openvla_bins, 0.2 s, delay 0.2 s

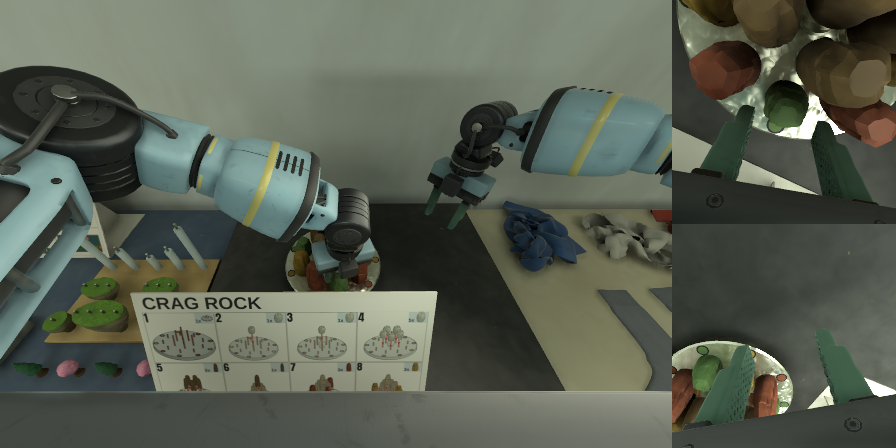R 242 -18 553, -11 75 66, 65 55 -52, 50. L 8 112 542, -5 58 81, 96 -20 20, 47. Base. Head 0 46. Camera 567, 0 -70 -72

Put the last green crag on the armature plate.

128 128 128 128 128 128 116 101 114 103 127 128 128 185 128 128 128 128 128
